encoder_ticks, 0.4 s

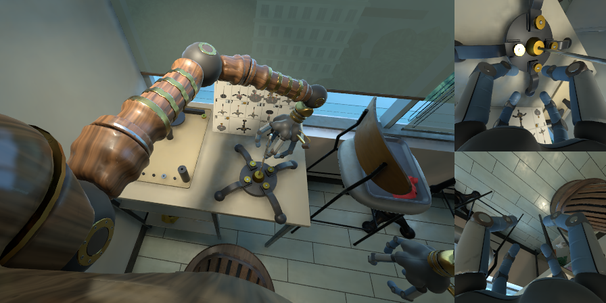R joints 107 89 -128 135 60 -65 -55, 304 -500 933, 0 0 -100, 0 100 0, 80, tips 0 -50 179, 50 0 179, 0 50 179, -50 0 179. L joints 4 86 -113 72 104 -95 64, 609 -5 990, -35 37 -86, -93 -3 37, 72, tips 0 46 179, 46 0 179, 0 -47 179, -46 0 179. Torso joints 470. Base. Camera 103 15 1701, 52 17 -84, 31 -95 0
3265,3057,589,3583,2728,1308,1425,80,0,-50,179,50,0,179,0,50,179,-50,0,179,2094,3021,764,2871,3229,964,2779,72,0,46,179,46,0,179,0,-47,179,-46,0,179,470,0,0,2048

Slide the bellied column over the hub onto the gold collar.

3266,3056,587,3580,2729,1310,1422,79,0,-50,179,50,0,179,0,50,179,-50,0,179,2214,3052,743,2909,3204,964,2694,72,0,46,179,46,0,178,0,-47,179,-46,0,179,471,0,0,2048
